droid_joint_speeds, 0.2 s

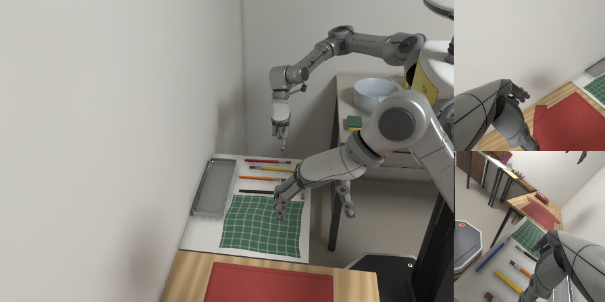R joints 46 68 -55 123 95 -56 -34, 512 -200 932, 0 0 -100, 1 100 0, 72, tips 9 -10 133, 16 110 135, 6 47 81, -11 43 72. L joints 5 85 42 120 91 -101 28, 444 540 1287, 0 0 -100, -100 0 0, 104, tips 9 10 133, 25 -112 135, 7 -113 135, -11 -113 131. Torso joints 763. Base. Camera 505 1108 1828, 14 -80 -59, -99 -13 -5

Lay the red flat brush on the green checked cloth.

[-0.05, -0.24, -0.09, -0.40, -0.05, 0.01, -0.28, 0.41, 0.010, 0.033, 0.001, 0.004, -0.036, 0.000, 0.000, 0.000, 0.000, 0.000, 0.000, 0.000, 0.00, 0.01, -0.01, 0.00, 0.00, 0.01, 0.00, 0.00, 0.000, 0.000, 0.000, 0.000, 0.000, 0.000, 0.000, 0.000, 0.000, 0.000, 0.000, 0.000, 0.000, 0.000, 0.000, 0.00]
